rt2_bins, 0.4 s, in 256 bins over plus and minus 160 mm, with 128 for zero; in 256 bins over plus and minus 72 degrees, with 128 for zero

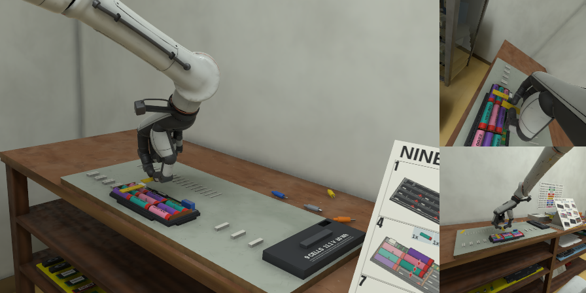R 571 40 65, 3 2 -100, 29 96 2, 0, tips 24 52 155, 25 84 157, 9 63 91, -14 60 81, -31 59 74. Base. Camera -110 -701 437, 74 61 -28, 64 -76 5

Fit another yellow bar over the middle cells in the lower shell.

0 108 116 114 128 128 141 255 128 128 128 128 128 128 128 128 128 128 128 128 128 128 128 128 128 128
